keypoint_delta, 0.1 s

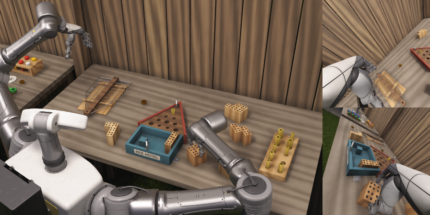R 90 1116 1216, 0 100 0, -41 0 91, 41, tips 12 12 134, 17 90 135, 7 47 80, -11 44 71. L -389 830 1542, 0 100 0, -61 0 -79, 104, tips 9 10 133, 25 -112 135, 6 -113 135, -11 -113 131. Base. Camera 1188, -3 60 80, 100 4 0

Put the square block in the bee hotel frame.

R500509499491499519507499482t502511501i500489500m500500500r500500500 L499500500 B500500500
